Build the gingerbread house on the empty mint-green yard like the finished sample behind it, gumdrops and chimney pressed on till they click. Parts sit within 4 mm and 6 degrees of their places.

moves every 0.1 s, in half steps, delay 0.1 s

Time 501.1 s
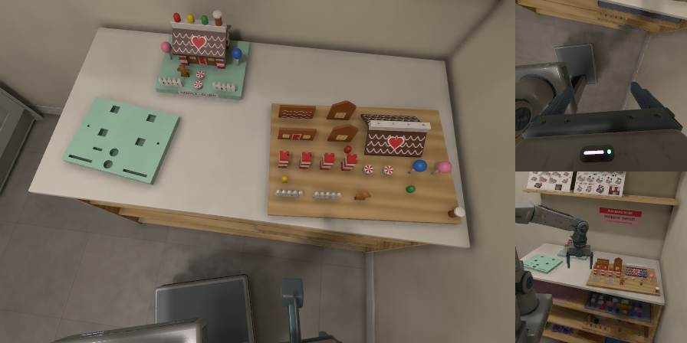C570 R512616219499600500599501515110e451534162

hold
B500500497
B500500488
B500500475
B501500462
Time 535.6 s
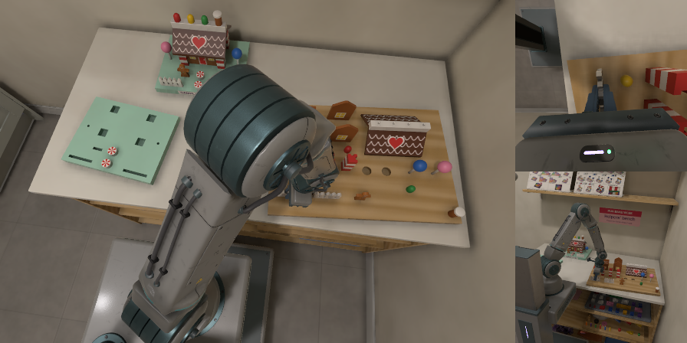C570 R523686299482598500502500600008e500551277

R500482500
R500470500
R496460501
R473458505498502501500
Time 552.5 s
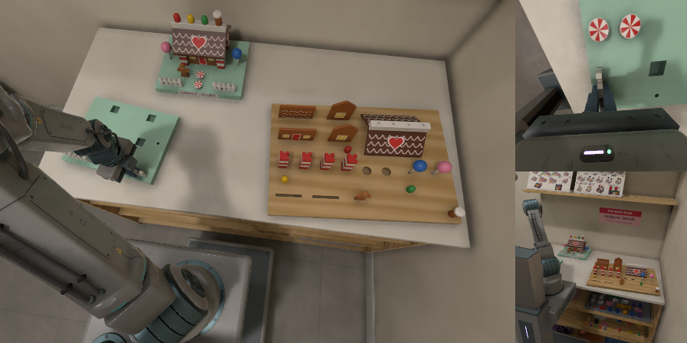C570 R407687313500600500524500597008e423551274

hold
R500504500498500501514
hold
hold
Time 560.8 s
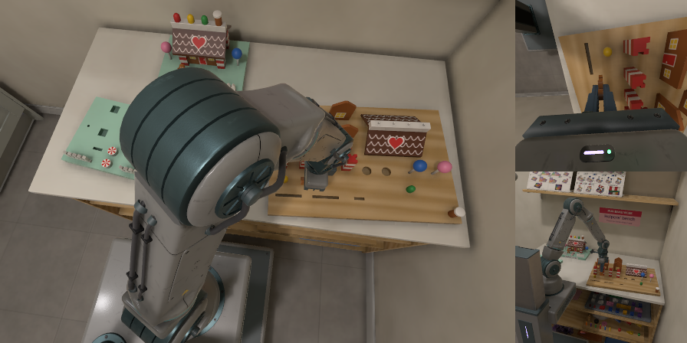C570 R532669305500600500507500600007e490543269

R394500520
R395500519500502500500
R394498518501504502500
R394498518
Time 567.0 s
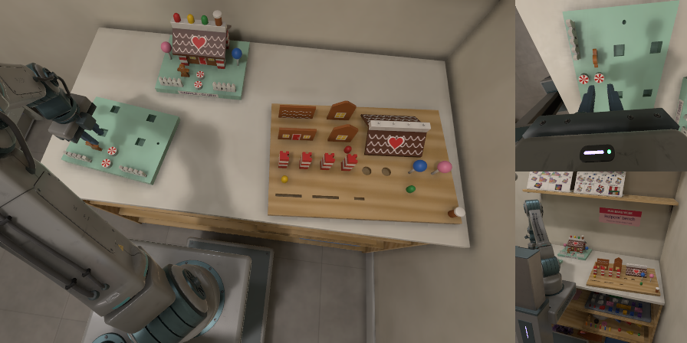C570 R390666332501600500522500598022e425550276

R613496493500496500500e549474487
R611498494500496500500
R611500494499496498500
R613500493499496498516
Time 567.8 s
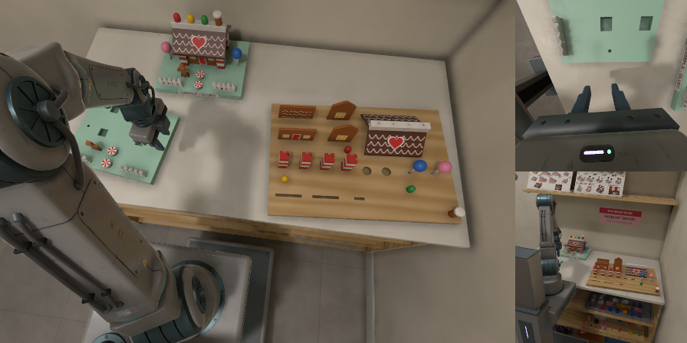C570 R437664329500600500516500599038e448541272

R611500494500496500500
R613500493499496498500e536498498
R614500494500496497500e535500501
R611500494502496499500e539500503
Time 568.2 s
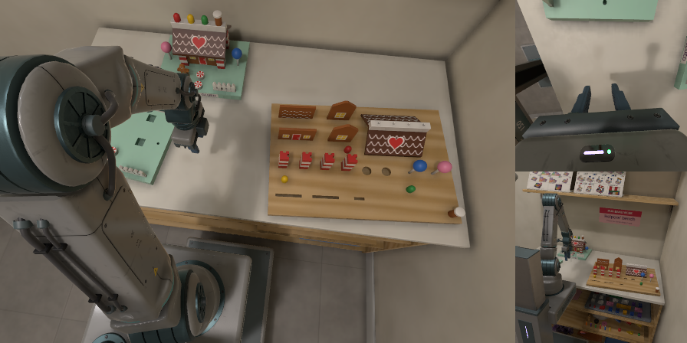C570 R461664328500600499514501599038e458540271

R613500493500496500500e542502506
R613500493
R611502494500496500500
R611502494
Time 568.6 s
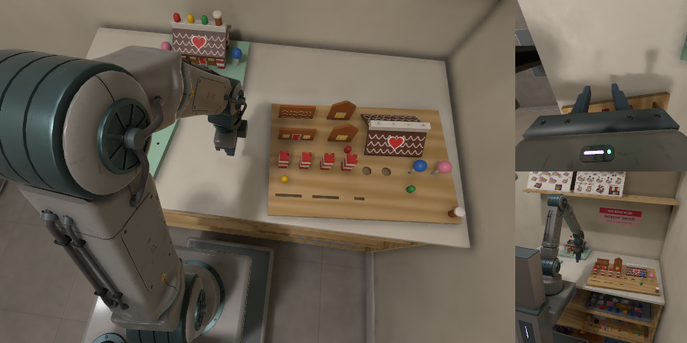C570 R485665326500600499511501599038e467540272

R613500493500496500500
R611500494
R611500494500496497500
R611500494500496497500
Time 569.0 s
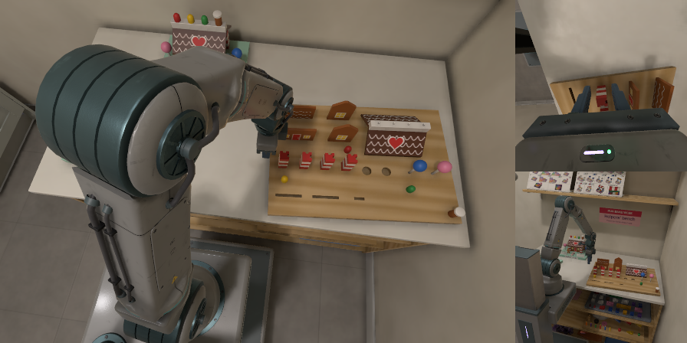C570 R509665325499600500508500600038e478542274

R613502493500496500500e550522515
R613502493500496500500e551526517
R608504494500496500500e554526514
R598504495e553528512
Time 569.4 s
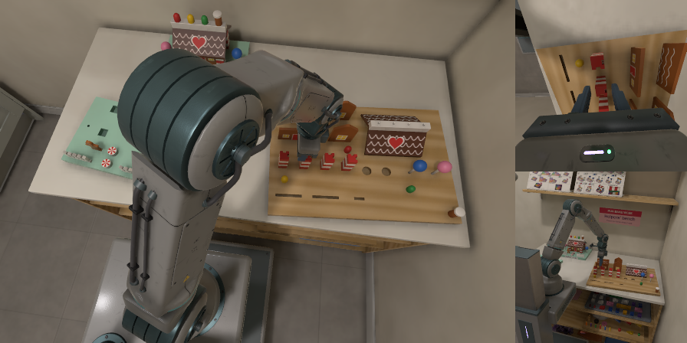C570 R533665323499600499505501600038e489547277

R578508496502498499500
R556512497
R530512498
R510512499
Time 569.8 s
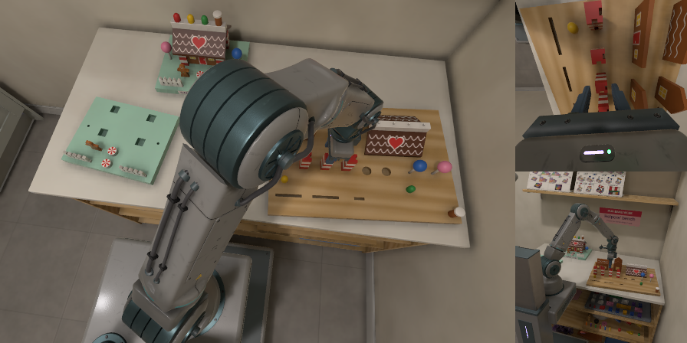C570 R550667323499600500503500600038e499552280

R501508502
R498504501
hold
hold
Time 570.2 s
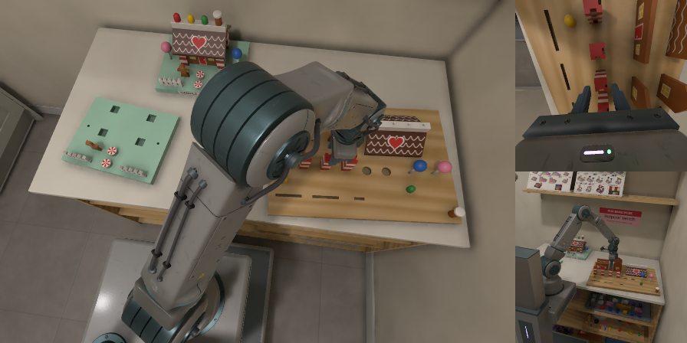C570 R552668323500600500503500600038e500554280

hold
R499512498
R499526498500498500500
R499536498
R500538500
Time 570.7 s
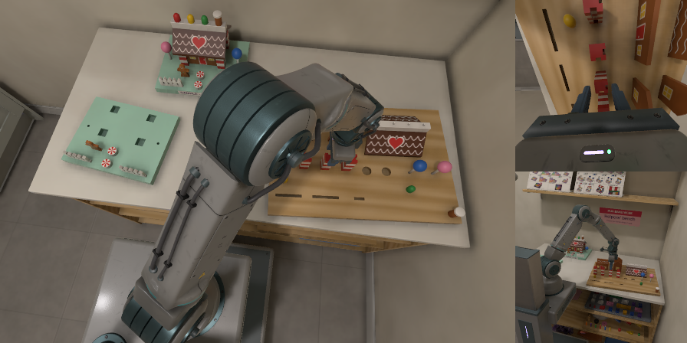C570 R551671322500600500503500600038e501555281

R500534500
R500526500
R500516500
hold
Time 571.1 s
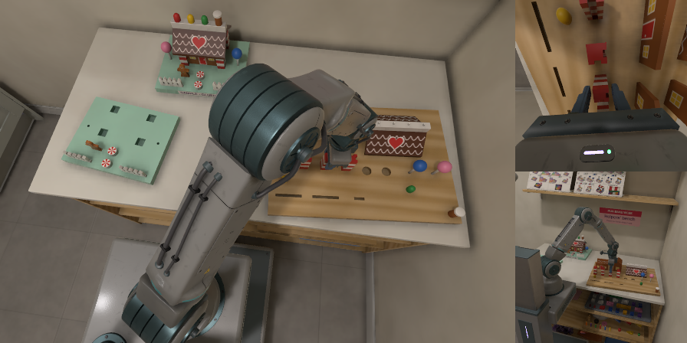C570 R552678323500600500502500600038e504558284

hold
R500500500500500500462
hold
hold
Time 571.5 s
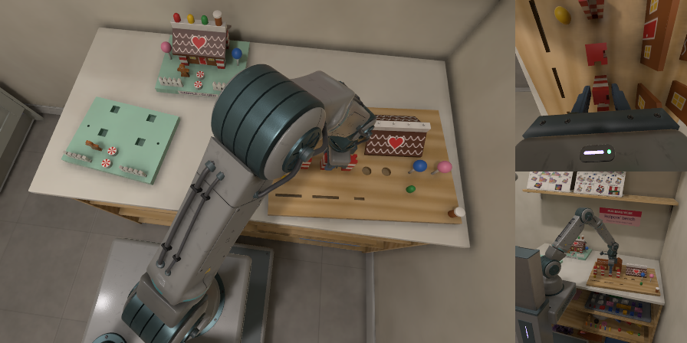C570 R552679323500600500502500600027e504558284

hold
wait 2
R500492500
R500482500
R499470498
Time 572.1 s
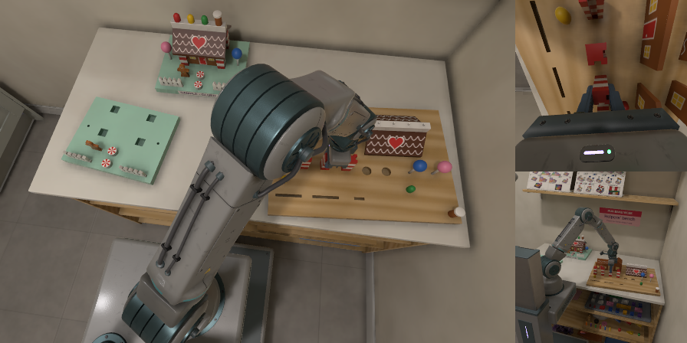C570 R552678323500600500502500600026e504558284

R499458498
R500438500
R494422502500502500500
R471414509500510500500
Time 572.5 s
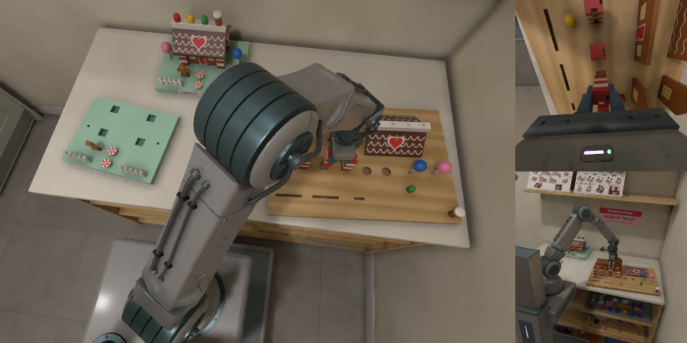C570 R551667322500600500502500600026e501554280

R445420516500518500500
R419450522498524501500e436468490
R400482525498528501500
R393502529500532500500
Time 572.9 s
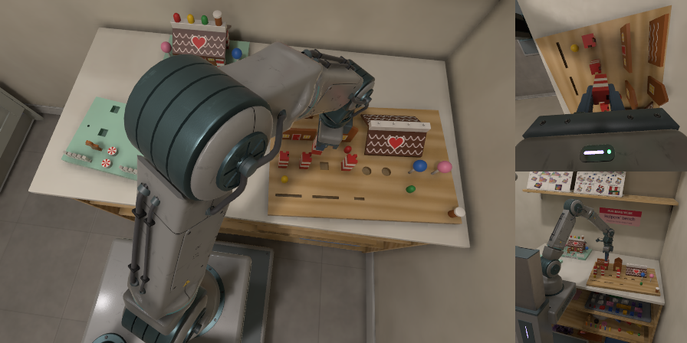C570 R538654326500600500517500599026e490546275

R393506529500532500500
R391508530500532500500
R393508532498532501500
R391508530498532501500
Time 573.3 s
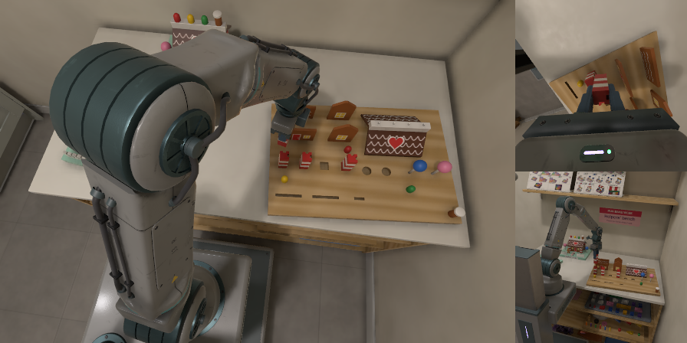C570 R515655332500600500540500592026e478543275

R393508529500532500500
R393510529500534500500
R393508529501534502500
R393508529501532502500
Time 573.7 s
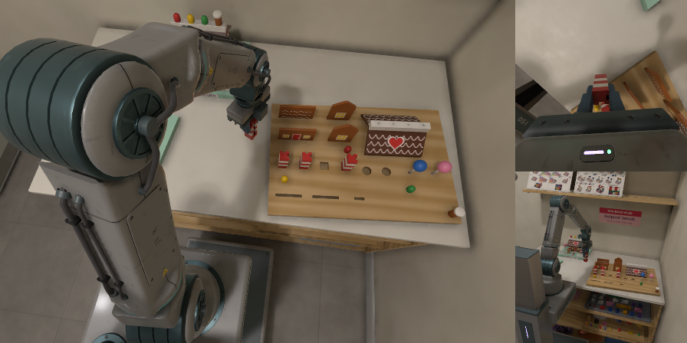C570 R492657339500600499561501579026e467542277

R393508529500532500500
R391508530500532500500e444512514
R391508530500532500500e441514514
R391508530501532502500
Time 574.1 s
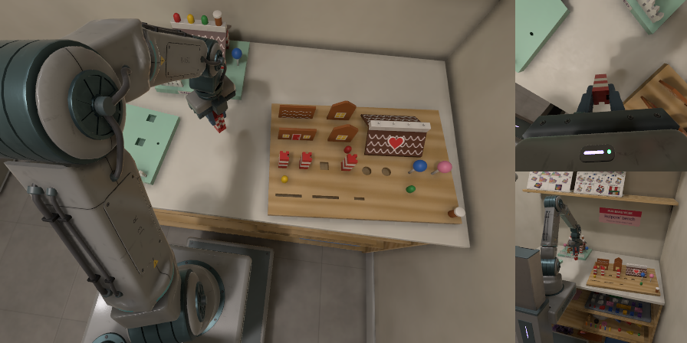C570 R469659345500600499578500563026e457544279

R393508529501532502500
R393508529500532500500
R390508529500532500500
R391508530501532502500
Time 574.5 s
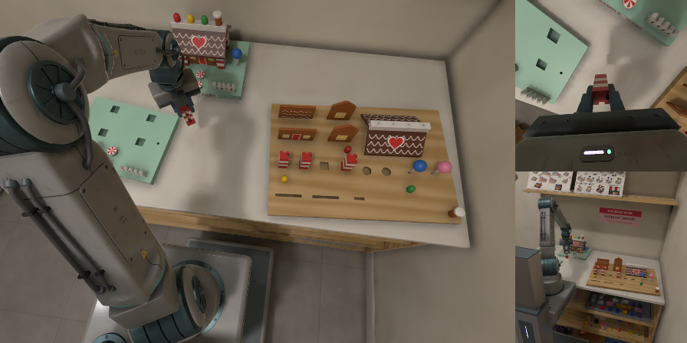C570 R446661351500600499590500543026e445548282

R393508529501534502500
R393508529500534500500
R393510529500532500500e435538514
R393510529501532502500e434542512
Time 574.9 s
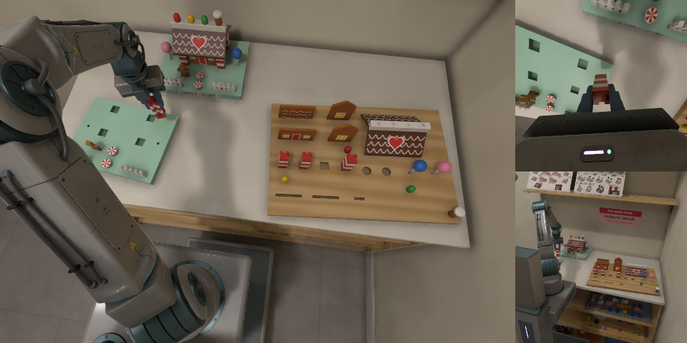C570 R423662358500600499598500519026e432554286

R393508529501532502500
R393508529500532500500
R393510529500532500500
R397514528501530502500
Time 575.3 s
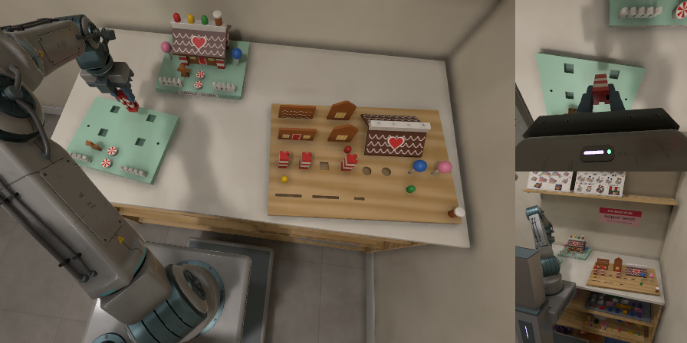C570 R400664364500600499600500495026e419564289

R407518524501528502500
R433526518501520502500
R459532511500512500500
R481526506500506500500
